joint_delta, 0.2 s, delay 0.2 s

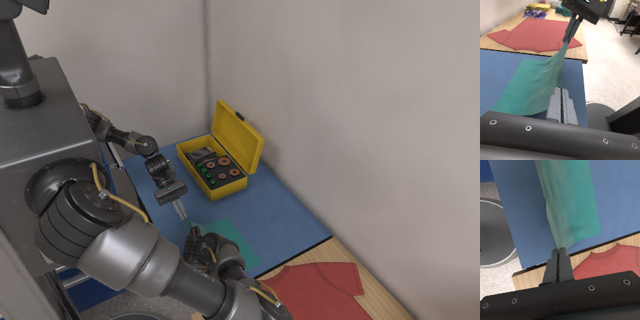R joints 43 34 -95 115 -40 -61 46, 361 -124 108, 34 21 -92, 94 -1 35, 2. L joints 14 39 -50 94 -43 7 7, 361 106 119, 6 -87 -49, -99 1 -14, 1. Torso joints 931. Base. Camera 88 -672 1072, 41 64 -65, 85 -52 3

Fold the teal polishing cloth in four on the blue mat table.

R499502500499503504498498 L502500499500497499505499 B500500500
